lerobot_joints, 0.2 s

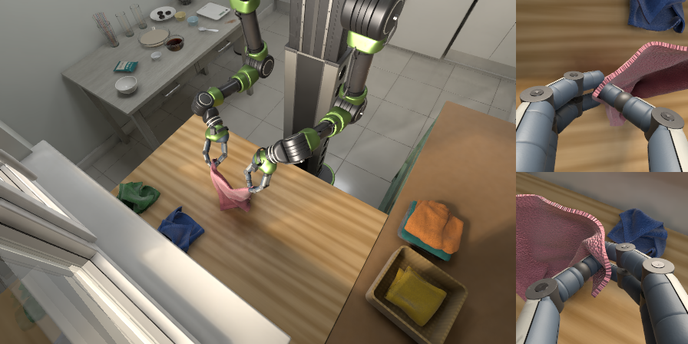R joints 5 -18 120 59 -82 30, 485 -101 995, 80 36 -48, 48 -86 16, 0, tips 0 -7 146, 12 4 147, -12 5 147. L joints -7 -13 124 46 -77 80, 487 80 995, 59 -16 -79, -15 -98 9, 0, tips 0 5 142, 12 -6 144, -12 -7 144. Torso joints 708. Base. Camera 820 407 1833, -40 -35 -85, -57 82 -7
{"right_j1.pos": 4.8, "right_j2.pos": -18.4, "right_j3.pos": 119.9, "right_j4.pos": 59.3, "right_j5.pos": -82.3, "right_j6.pos": 29.5, "right_grip.pos": 0, "right_thumb_x.pos": 0.0, "right_thumb_y.pos": -6.8, "right_thumb_z.pos": 146.1, "right_index_x.pos": 11.5, "right_index_y.pos": 4.4, "right_index_z.pos": 147.4, "right_middle_x.pos": -11.5, "right_middle_y.pos": 4.6, "right_middle_z.pos": 147.4, "left_j1.pos": -7.1, "left_j2.pos": -12.7, "left_j3.pos": 124.0, "left_j4.pos": 46.4, "left_j5.pos": -77.5, "left_j6.pos": 79.9, "left_grip.pos": 0, "left_thumb_x.pos": 0.0, "left_thumb_y.pos": 5.3, "left_thumb_z.pos": 141.6, "left_index_x.pos": 11.5, "left_index_y.pos": -6.4, "left_index_z.pos": 143.9, "left_middle_x.pos": -11.5, "left_middle_y.pos": -6.7, "left_middle_z.pos": 144.4, "t1.pos": 708.4, "forward.pos": 0.0, "left.pos": 0.0, "turn_left.pos": 0.0}

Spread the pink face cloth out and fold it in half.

{"right_j1.pos": 6.9, "right_j2.pos": -18.2, "right_j3.pos": 123.8, "right_j4.pos": 58.8, "right_j5.pos": -86.1, "right_j6.pos": 33.7, "right_grip.pos": 0, "right_thumb_x.pos": 0.0, "right_thumb_y.pos": 17.8, "right_thumb_z.pos": 132.0, "right_index_x.pos": 11.5, "right_index_y.pos": -14.9, "right_index_z.pos": 137.2, "right_middle_x.pos": -11.5, "right_middle_y.pos": -14.8, "right_middle_z.pos": 137.1, "left_j1.pos": -6.5, "left_j2.pos": -13.2, "left_j3.pos": 126.8, "left_j4.pos": 47.1, "left_j5.pos": -80.3, "left_j6.pos": 75.5, "left_grip.pos": 0, "left_thumb_x.pos": 0.0, "left_thumb_y.pos": -7.1, "left_thumb_z.pos": 135.3, "left_index_x.pos": 11.5, "left_index_y.pos": 3.8, "left_index_z.pos": 139.0, "left_middle_x.pos": -11.5, "left_middle_y.pos": 3.9, "left_middle_z.pos": 139.9, "t1.pos": 708.4, "forward.pos": 0.0, "left.pos": 0.0, "turn_left.pos": 0.0}
